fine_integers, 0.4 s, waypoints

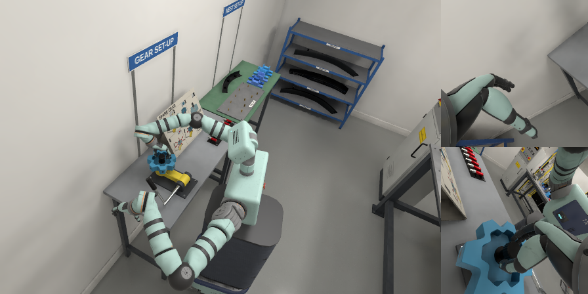R 516 -111 160, -1 2 -100, -96 -27 1, 44, tips 13 11 104, 18 67 105, 3 68 105. L 478 334 245, 0 0 -100, -100 0 0, 81, tips 13 10 103, 18 -89 104, 3 -89 105. Base. Camera 98 860 1301, 8 -72 -69, -96 -25 15
51550,-11061,15962,-24965,18956,279,4392,1265,1105,10423,1759,6712,10506,320,6802,10522,47779,33409,24468,22212,-22177,-16,8060,1268,1029,10332,1783,-8900,10427,344,-8949,10526,0,0,0

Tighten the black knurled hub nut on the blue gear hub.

51815,-10835,16063,-30975,5249,149,4397,1280,1132,10419,1814,6718,10486,320,6763,10520,47771,33367,24491,22211,-22188,2,8060,1268,1029,10332,1783,-8900,10427,344,-8949,10526,19,-1,1
